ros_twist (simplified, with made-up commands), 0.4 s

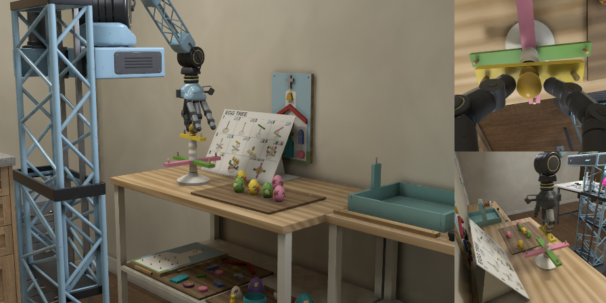R 641 475 228, 1 0 -100, -14 -99 0, 34, tips 0 -30 176, 30 125 157, 0 27 178, -30 122 159. Camera -668 -1558 527, 58 80 -16, 81 -59 -1

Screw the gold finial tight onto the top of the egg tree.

twist: {linear: {x: 0.000, y: 0.000, z: 0.000}, angular: {x: 0.00, y: 0.00, z: 0.00}}
gripper: {position: 0.026}
thumb: {thumb_x: 0.000, thumb_y: 0.011, thumb_z: -0.003}
index: {index_x: 0.000, index_y: -0.002, index_z: 0.002}
middle: {middle_x: 0.000, middle_y: -0.015, middle_z: -0.004}
ring: {ring_x: 0.000, ring_y: -0.001, ring_z: 0.001}
